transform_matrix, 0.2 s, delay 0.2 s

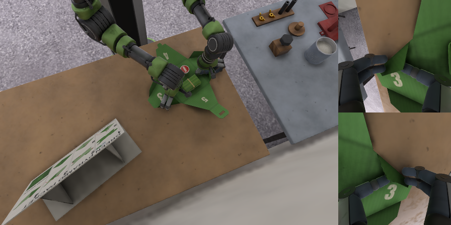R 490 -125 763, 17 -34 -93, 41 -83 38, 24, tips 0 -17 124, 12 22 129, -12 26 130. L 488 143 763, 16 34 -93, -40 -83 -38, 24, tips 0 17 124, 12 -22 128, -12 -25 130. Base. Camera 733 -329 1655, -22 19 -96, 61 79 2
right matrix: 0.895 0.411 0.171 0.490 0.445 -0.830 -0.335 -0.125 0.004 0.376 -0.927 0.763; gripper: 0.024; thumb: 0.000 -0.017 0.124; index: 0.012 0.022 0.129; middle: -0.012 0.026 0.130
left matrix: 0.900 -0.404 0.161 0.488 -0.435 -0.833 0.343 0.143 -0.005 -0.379 -0.926 0.763; gripper: 0.024; thumb: 0.000 0.017 0.124; index: 0.012 -0.022 0.128; middle: -0.012 -0.025 0.130
base: 0.000 0.000 0.000

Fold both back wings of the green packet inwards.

right matrix: 0.924 0.345 0.164 0.487 0.382 -0.839 -0.388 -0.124 0.004 0.421 -0.907 0.759; gripper: 0.016; thumb: 0.000 -0.017 0.127; index: 0.012 0.017 0.128; middle: -0.012 0.016 0.128
left matrix: 0.930 -0.333 0.158 0.485 -0.368 -0.842 0.395 0.143 0.002 -0.425 -0.905 0.761; gripper: 0.017; thumb: 0.000 0.018 0.128; index: 0.012 -0.018 0.130; middle: -0.012 -0.017 0.130
